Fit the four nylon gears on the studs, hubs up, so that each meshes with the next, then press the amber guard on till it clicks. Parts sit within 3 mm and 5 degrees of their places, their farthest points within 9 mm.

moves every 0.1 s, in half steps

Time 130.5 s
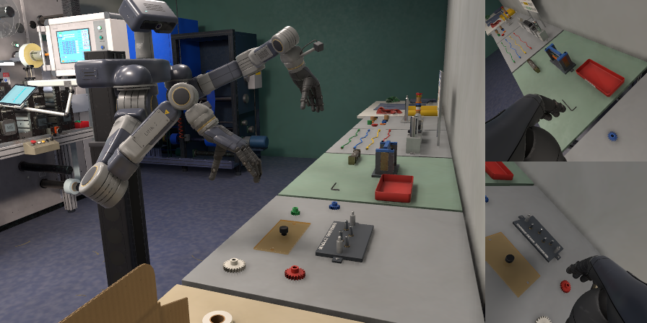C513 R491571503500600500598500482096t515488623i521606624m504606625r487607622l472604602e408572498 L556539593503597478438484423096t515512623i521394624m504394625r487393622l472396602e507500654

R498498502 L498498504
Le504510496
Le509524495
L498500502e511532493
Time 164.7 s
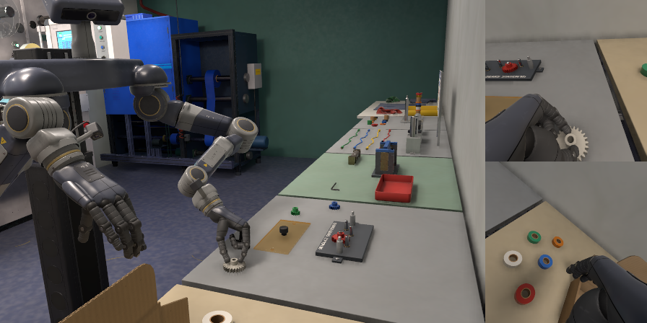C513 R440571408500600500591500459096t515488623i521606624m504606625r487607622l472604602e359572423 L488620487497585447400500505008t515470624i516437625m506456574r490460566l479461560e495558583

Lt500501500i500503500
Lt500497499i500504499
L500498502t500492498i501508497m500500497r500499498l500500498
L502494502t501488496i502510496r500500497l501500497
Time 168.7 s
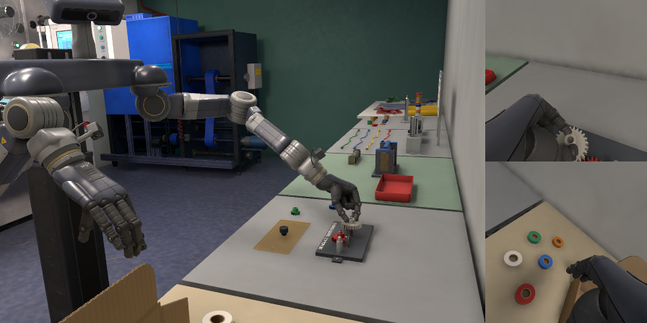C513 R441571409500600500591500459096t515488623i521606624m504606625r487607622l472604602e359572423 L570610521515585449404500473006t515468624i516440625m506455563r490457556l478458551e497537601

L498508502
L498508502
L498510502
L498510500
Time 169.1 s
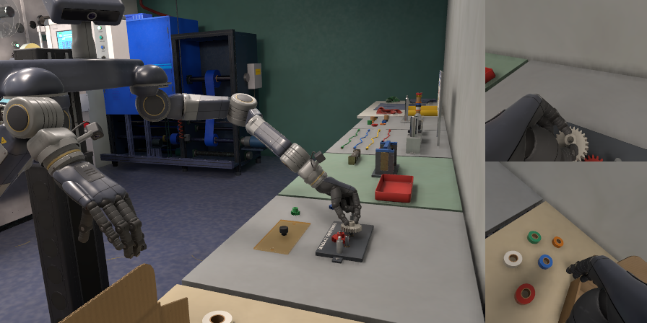C513 R441571409500600500591500459096t515488623i521606624m504606625r487607622l472604602e359572423 L570612521515585449404500473006t515468624i516440625m506455563r490457556l478458551e497539600

L498510500
L498508500e503502490
L498508502
L498508502
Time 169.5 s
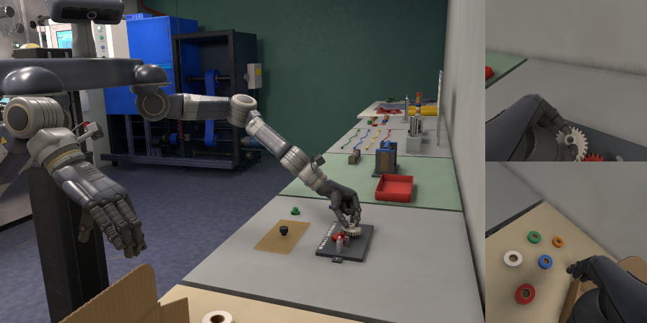C513 R441571409500600500591500459096t515488623i521606624m504606625r487607622l472604602e359572423 L570614521515585449404501473006t515468624i516440625m506455563r490457556l478458551e497540600

L498512502
L498510500
L498506502
L498502502
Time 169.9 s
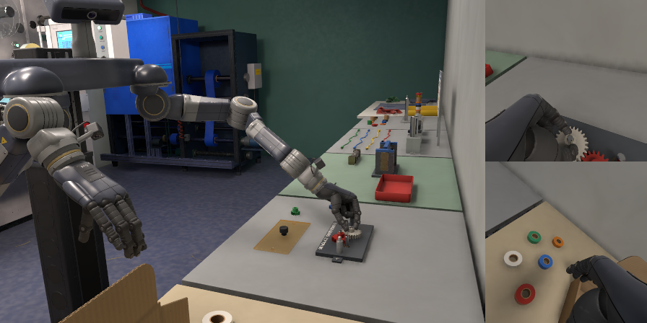C513 R441571409500600500591500459096t515488623i521606624m504606625r487607622l472604602e359572423 L570617521515585449404501473006t515468624i516440625m506455563r490457556l478458551e497542599

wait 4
L500500502
hold
hold
Lt501492498i501508498
L498498502t500497499i500503499
Lt500501500i500499500
Lt500502500i500498500
L500494502t500503500i500497500
L498488502t500504500i500496500
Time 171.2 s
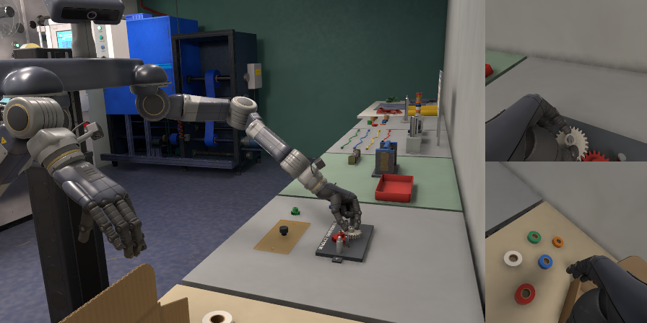C513 R441571409500600500591500459096t515488623i521606624m504606625r487607622l472604602e359572423 L570617521515585449404501473009t515470624i515438626m506455563r490457556l478458551e496542599

L497472510500496500500t500512500i499488500m500501505r500502504l501502502
L498458522498492500500t500510500m500501504l501503503e498474518
L498454552498486500500i500492500m500501507r500502507l500501504e490470537
L497460582496478498500m500501507r500500504l500501503e478482556
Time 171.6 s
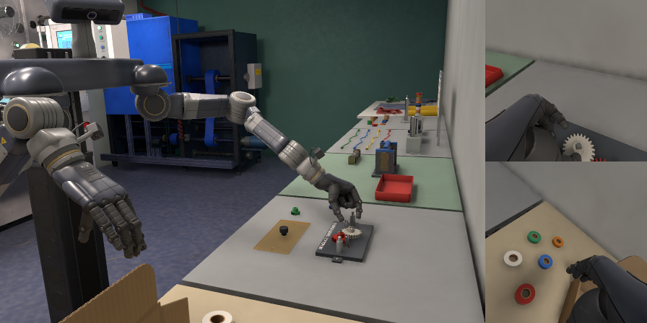C513 R441571409500600500591500459096t515488623i521606624m504606625r487607622l472604602e359572423 L570610524517584449405501469025t515481624i515427626m506456567r490459559l479461553e495537605

L497474600496472498500m500500506r500500503e466494567
L496488610496468498500m500500504r500500502l500500502e465504560
L496500612494466497500r500500502l500500502e464512554
L496508610494466497500r500500502e460518552
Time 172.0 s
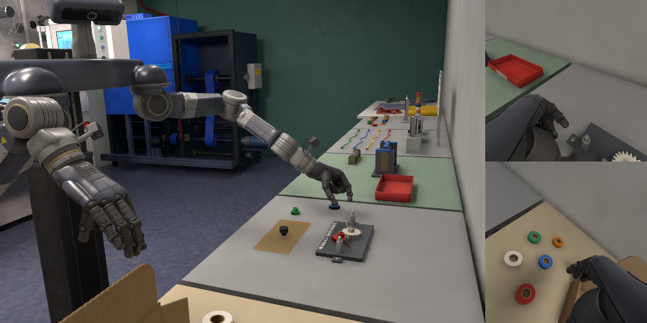C513 R441571409500600500591500459096t515488623i521606624m504606625r487607622l472604602e359572423 L570605549531582452416501446026t515482624i515425626m506457574r490459564l478461557e487537618

L496512610496466498500r500500502l501500502e458520548
L496516610496468498500e459522542
L496520606496470498500r500501501l500500502e462524534
L497522600496472498500l500500501e465522528
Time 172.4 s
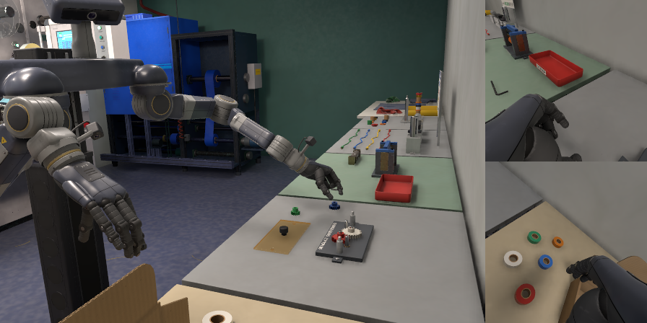C513 R441571409500600500591500459096t515488623i521606624m504606625r487607622l472604602e359572423 L571608571542580458429500430026t515482624i515425626m506457574r490459566l479461559e478542628

L497520580498480498500e474518519
L497518560500488498500e480512514
L498512536
L498506516500498500500
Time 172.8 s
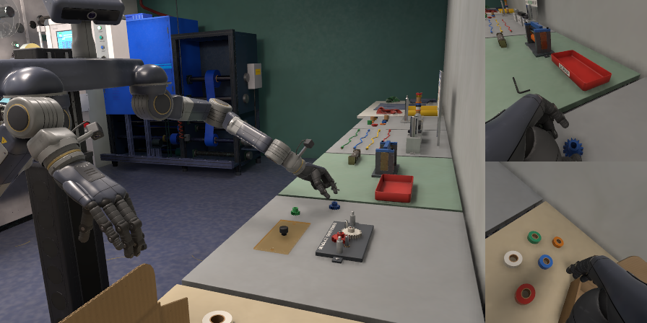C513 R441571409500600500591500459096t515488623i521606624m504606625r487607622l472604602e359572423 L571613587549579463439500421026t515482624i515425626m506457574r490460566l479461559e473545632

hold
hold
hold
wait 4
L504508496t500495500i500505500
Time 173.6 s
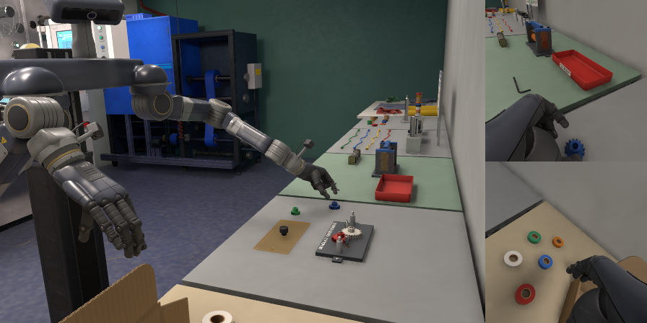C513 R441571409500600500591500459096t515488623i521606624m504606625r487607622l472604602e359572423 L571613588549579463439500421026t515482624i515425626m506457574r490460566l479461559e473545632

L509520491500498500500
L507526491500496500500i500506500
L504524496500496500500t500496500i500506500
L502518496i500506500
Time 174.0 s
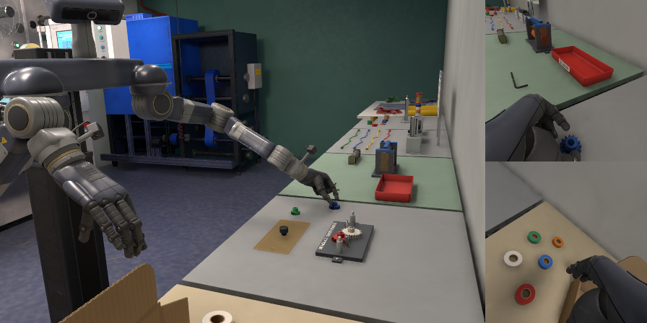C513 R441571409500600500591500459096t515488623i521606624m504606625r487607622l472604602e359572423 L572618586549579464441500419018t515477624i515431626m506457574r490460566l479461559e475549629

L500510500t500497500i500506500e507504493
L498506500t500496500i500506500
L498500502500498500500t500496500i500506500
Lt500496500i500506500
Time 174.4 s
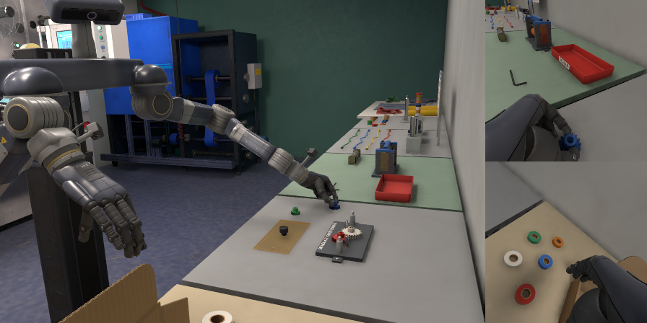C513 R441571409500600500591500459096t515488623i521606624m504606625r487607622l472604602e359572423 L573620586550579464441500419010t515472624i516439626m506457574r490460566l479461559e476550628

L498498500t500496500i501506500
Lt500499500i500503499
Lt500495499i501506498m500500499r500500499
Lt501491497i502510496m500500497r500500497l500500497
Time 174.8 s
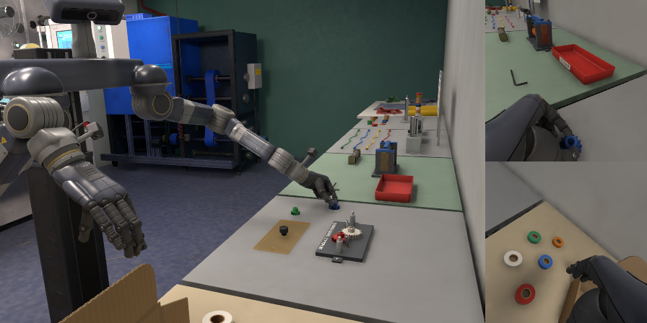C513 R441571409500600500591500459096t515488623i521606624m504606625r487607622l472604602e359572423 L573620586550579464442500419008t515472625i516442626m506457574r490460566l479461559e476550628

Lt501488496i502511496l501500497
Lt501488497m500500497r500500497
L498494500t501487497i501511496m500500497r500500497l501499498
L498488496t501488497m500500497l501500498
